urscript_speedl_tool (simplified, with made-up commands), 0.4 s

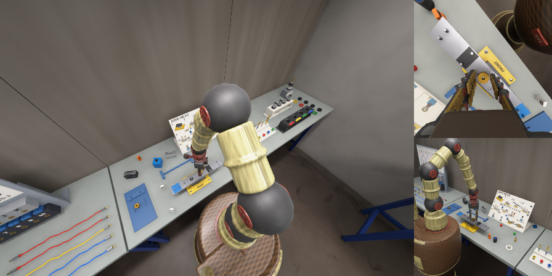R -41 852 402, 0 100 0, -12 0 -99, 36. Base. Camera 1820, 0 78 62, 100 0 0

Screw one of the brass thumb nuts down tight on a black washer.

speedl(in_tool([-0.002, 0.001, 0.001, 0.00, 0.00, -2.06]), a=5)
rq_move(185)
set_base([0.000, 0.000, 0.000])
